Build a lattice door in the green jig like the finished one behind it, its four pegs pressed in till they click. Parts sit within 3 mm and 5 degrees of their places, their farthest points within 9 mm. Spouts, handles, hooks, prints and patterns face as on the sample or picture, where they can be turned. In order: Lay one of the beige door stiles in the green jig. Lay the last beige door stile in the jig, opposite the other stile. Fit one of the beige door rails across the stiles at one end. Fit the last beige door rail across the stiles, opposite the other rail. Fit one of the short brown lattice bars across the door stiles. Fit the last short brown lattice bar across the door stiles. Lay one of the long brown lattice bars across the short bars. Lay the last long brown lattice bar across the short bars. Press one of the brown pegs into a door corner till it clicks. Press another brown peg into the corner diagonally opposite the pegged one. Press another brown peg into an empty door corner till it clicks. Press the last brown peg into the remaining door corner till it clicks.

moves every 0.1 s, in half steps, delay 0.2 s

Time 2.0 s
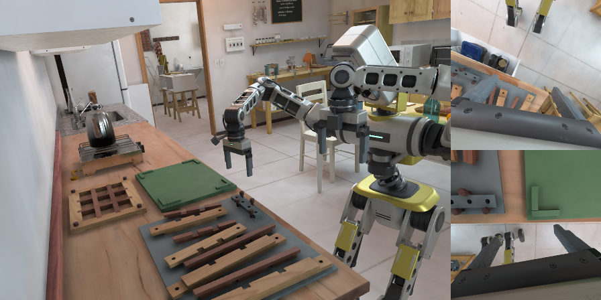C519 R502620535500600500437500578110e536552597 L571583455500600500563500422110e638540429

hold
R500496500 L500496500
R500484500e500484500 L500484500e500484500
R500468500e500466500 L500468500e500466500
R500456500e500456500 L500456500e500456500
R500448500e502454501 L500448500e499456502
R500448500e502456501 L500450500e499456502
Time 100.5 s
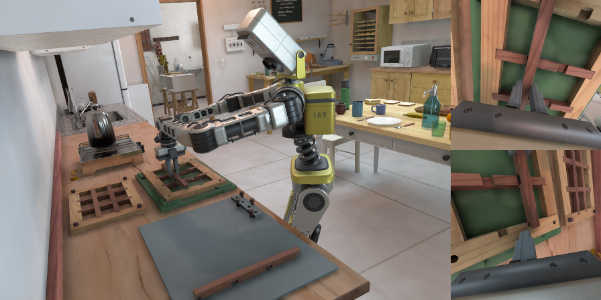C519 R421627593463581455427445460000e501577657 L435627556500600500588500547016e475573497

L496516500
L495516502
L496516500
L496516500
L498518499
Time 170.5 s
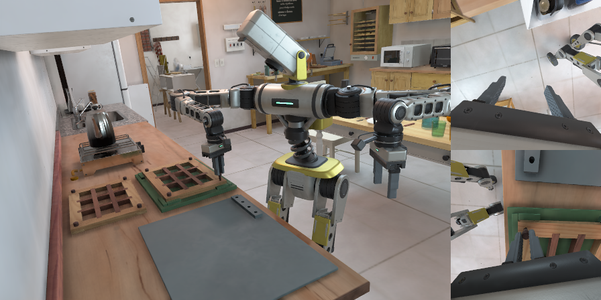C519 R483622539500600500428500431014e445557599 L599607450500600500503500600080e663558482

R500510500
R500512500
R500512500
R500514500
R500516500
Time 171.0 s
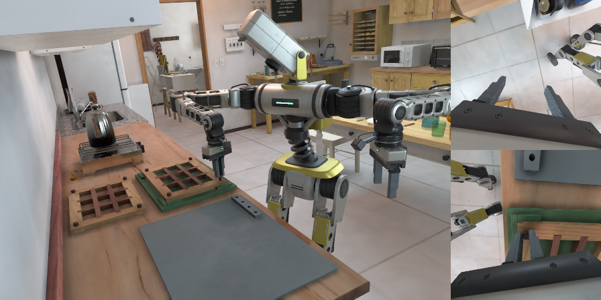C519 R483624539500600500428500431014e445558599 L599607450500600500503500600080e663557482

R500518500
R500518500
R502520502
R502524502
R502528502
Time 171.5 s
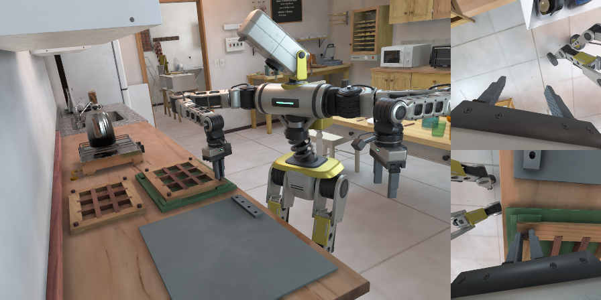C519 R483625539499600500428499431014e445559599 L599607450500600500503500600080e663557482

R501532504
R501534506
R501536506
R501536508504500499500
R501538508
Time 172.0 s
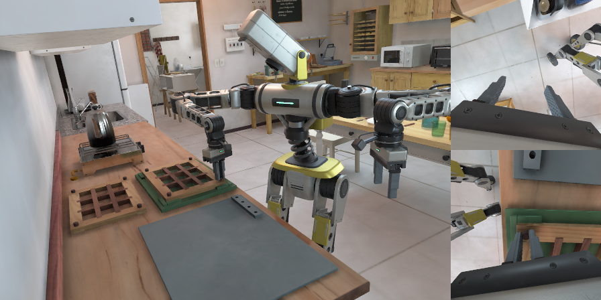C519 R483627539499600498428498431015e445560600 L599607450500600500503500600080e663557482

R501536508
R498502500500500500500
R500502500502500498500
R500502500
R500502502500500500500
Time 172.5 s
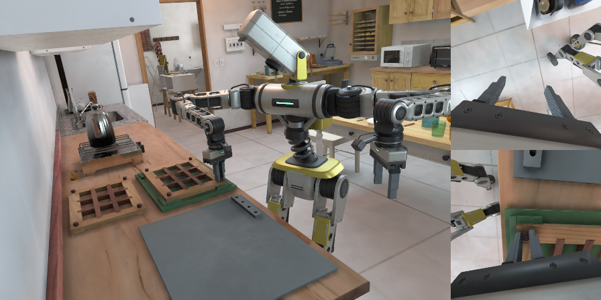C519 R482628539499600499428499431015e445561599 L599607449500600501503499600080e663558482

hold
hold
R500502502500500500515
R502502502502500500500 L500502500
hold
R502496502
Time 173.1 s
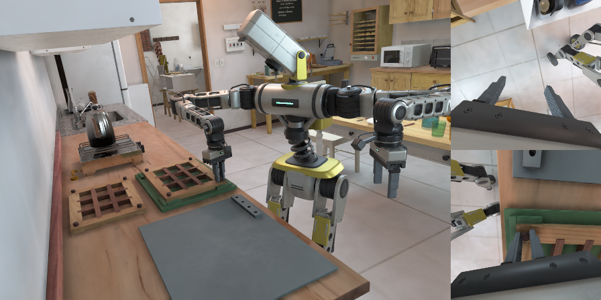C519 R482628539500600499428499431029e445561599 L599607449500600500503500600080e663558482

R502488502
R506470503
R517450507500500500540
R530436516500500500540
R539430521500500498539
